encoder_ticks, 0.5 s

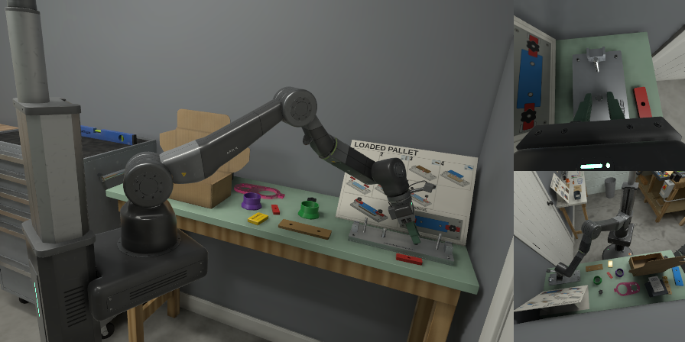R joints 25 70 47 -28 43 -122, 718 -448 900, 21 -45 -87, -91 -42 0, 28. Torso joints 499. Base. Camera -312 -787 1382, 66 69 -30, 73 -68 7
2331,2842,2583,1725,2539,660,28,499,0,0,2048

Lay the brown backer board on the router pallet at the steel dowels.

2279,2695,2803,1646,2484,859,49,499,0,0,2048
